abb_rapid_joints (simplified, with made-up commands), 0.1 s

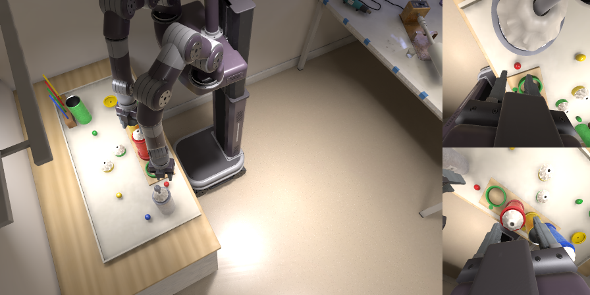R joints -45 60 -6 107 -2 9 2, 378 133 1043, 13 13 -98, 71 -71 0, 70. L joints 29 40 60 76 53 0 -22, 348 347 932, 7 4 -100, 86 -51 4, 39. Torso joints 939. Base. Camera 362 883 2101, -22 -42 -88, -89 46 0
T_ROB_R: MoveAbsJ [-45.5,59.9,-5.9,106.6,-1.9,8.7,2.3], v10, fine, tool0;
T_ROB_R: g_MoveTo 70.5;
T_ROB_L: MoveAbsJ [28.6,39.9,59.9,75.5,52.8,0.0,-21.9], v10, fine, tool0;
T_ROB_L: g_MoveTo 39.0;
Set_torso [939.1];
Set_base [0.0,0.0,0.0];

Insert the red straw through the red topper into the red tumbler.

T_ROB_R: MoveAbsJ [-40.6,53.9,-6.3,110.3,-1.1,11.5,1.2], v300, fine, tool0;
T_ROB_L: MoveAbsJ [27.1,51.9,48.0,78.1,57.7,0.0,-16.3], v500, fine, tool0;
